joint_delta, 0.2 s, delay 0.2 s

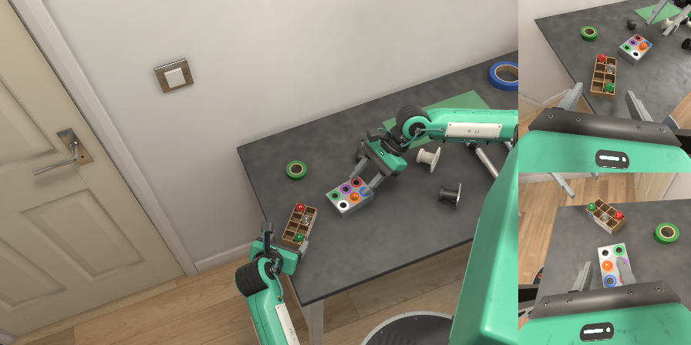R joints -24 47 6 128 -112 61 -37, 404 -294 103, 39 55 -74, 82 -57 1, 46. L joints 26 15 -43 97 -116 67 -45, 521 -71 88, 3 -78 -63, -100 -4 1, 82. Torso joints 725. Camera 261 370 1141, 33 -47 -82, -90 -43 -11

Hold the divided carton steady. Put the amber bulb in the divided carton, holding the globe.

R504496492497496499499500 L499499498497496496499500
